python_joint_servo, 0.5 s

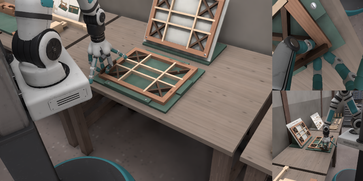R joints -38 20 141 1 20 -76, 315 199 46, -1 -1 -100, -38 92 0, 25, tips 0 -21 148, 113 -36 129, 11 16 146, -12 16 147, -113 -36 129. Torso joints 622. Base. Camera -15 -822 769, 33 70 -63, 87 -48 -8
arm.servo_j([-0.657, 0.350, 2.459, 0.016, 0.347, -1.322])
arm.gripper.move(0.025)
arm.move_thumb(0.000, -0.021, 0.148)
arm.move_index(0.113, -0.036, 0.129)
arm.move_middle(0.011, 0.016, 0.146)
arm.move_ring(-0.012, 0.016, 0.147)
arm.move_little(-0.113, -0.036, 0.129)
torso.move(0.622)
base.move(0.000, 0.000, 0.000)

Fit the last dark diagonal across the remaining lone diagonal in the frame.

arm.servo_j([-0.651, 0.342, 2.447, 0.013, 0.349, -1.343])
arm.gripper.move(0.023)
arm.move_thumb(0.000, -0.020, 0.147)
arm.move_index(0.112, -0.036, 0.129)
arm.move_middle(0.012, 0.017, 0.147)
arm.move_ring(-0.012, 0.016, 0.146)
arm.move_little(-0.112, -0.036, 0.130)
